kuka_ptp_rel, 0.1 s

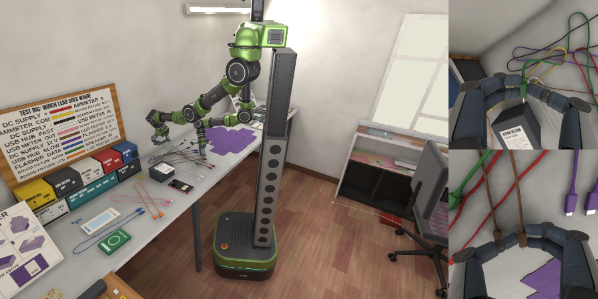R joints 9 -10 87 32 -97 60, 348 -210 812, 0 -4 -100, 34 -94 4, 7, tips 0 -14 127, 12 11 130, -12 11 130. L joints -27 42 36 29 -85 42, 634 -121 943, 32 -15 -94, -87 -43 -23, 5, tips 0 12 128, 12 -10 130, -12 -10 131. Torso joints 787. Base. Camera 85 1298 1757, 6 -86 -50, -100 -8 2

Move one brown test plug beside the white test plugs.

R: PTP_REL {A1 -0.23, A2 0.07, A3 3.31, A4 0.91, A5 -1.89, A6 3.37}
R: GRIP(0.0)
L: PTP_REL {A1 0.00, A2 0.11, A3 -0.23, A4 0.00, A5 0.09, A6 -0.05}
L: GRIP(0.0)
